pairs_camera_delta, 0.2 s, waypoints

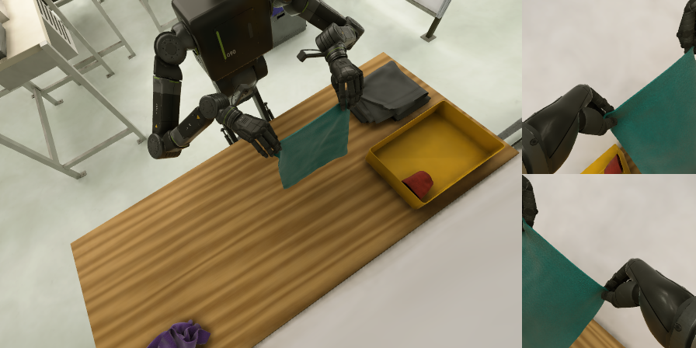R 46 -79 726, 64 64 42, 48 10 -87, 0, tips 15 39 125, 18 52 126, 4 51 125, -12 47 122, -27 49 109. L 258 -211 758, 24 90 37, -6 -37 93, 0, tips 17 -39 125, 23 -51 126, 2 -47 126, -12 -47 122, -27 -49 109. Base. Camera 1786, -14 -40 -91

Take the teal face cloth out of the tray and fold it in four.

R: position x=-7 y=-3 z=+30 rotation rx=+2.1 ry=-2.7 rz=+0.9 thumb thumb_x=+4 thumb_y=+30 thumb_z=-13 index index_x=+2 index_y=-18 index_z=-8 middle middle_x=+0 middle_y=-8 middle_z=-4 ring ring_x=+0 ring_y=+0 ring_z=+0 little little_x=+0 little_y=+1 little_z=+0 | L: position x=-2 y=-8 z=+31 rotation rx=+2.9 ry=-0.7 rz=-0.1 thumb thumb_x=+1 thumb_y=-27 thumb_z=-13 index index_x=-3 index_y=+16 index_z=-7 middle middle_x=+2 middle_y=+8 middle_z=-4 ring ring_x=+0 ring_y=-1 ring_z=+0 little little_x=-1 little_y=-1 little_z=+0 | base forward=+0 left=-1 turn_left=+0.0
